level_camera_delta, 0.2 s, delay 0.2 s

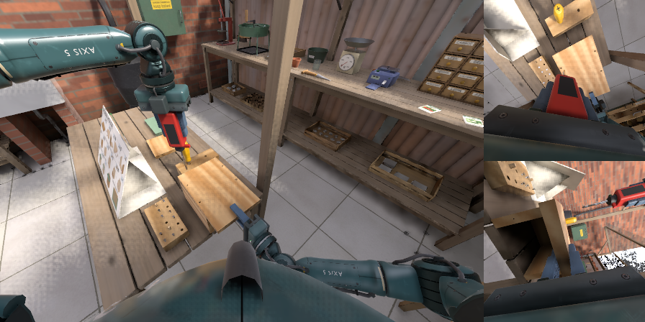R -23 504 293, -63 0 78, 0 -100 0, 18. L -184 276 403, 0 100 0, 100 0 -1, 42. Base. Head 0 44. Camera 633, 0 70 72, 100 0 0

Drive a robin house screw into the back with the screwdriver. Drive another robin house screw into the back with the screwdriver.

R500500500499500499482 L487509495500500500490 B500500500
